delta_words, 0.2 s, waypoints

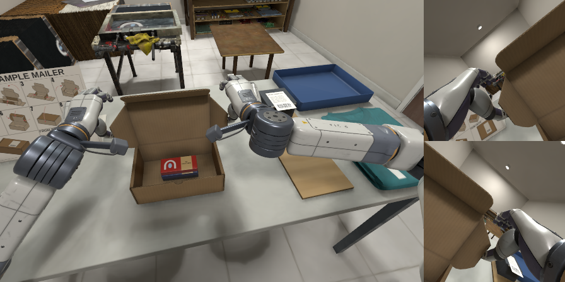R 44 343 478, -16 74 65, -18 -67 72, 77, tips 20 1 125, 21 94 126, 4 93 125, -13 93 121, -28 95 107. L -270 343 420, -7 74 67, 7 67 -74, 77, tips 21 -1 124, 21 -93 125, 4 -93 125, -13 -94 121, -28 -94 107. Base. Head -12 46. Camera 552, 0 72 69, 100 0 0

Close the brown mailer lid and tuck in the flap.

R left 1 down 1 tipaway 0t502500500i500500500m500500500r500499500l500499500 L right 1 down 1 away 1 tipaway 0 open 1t501500500i500500500m500500500r500501500l500500500 B500500500
